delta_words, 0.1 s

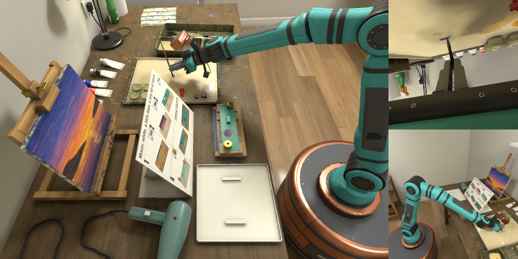R -124 706 919, -87 47 13, -15 1 -99, 5. Base. Camera 763, -3 78 62, 100 4 0

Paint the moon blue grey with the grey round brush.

R left 1 down 1 near 5 tipaway 0 close 5 B500500500
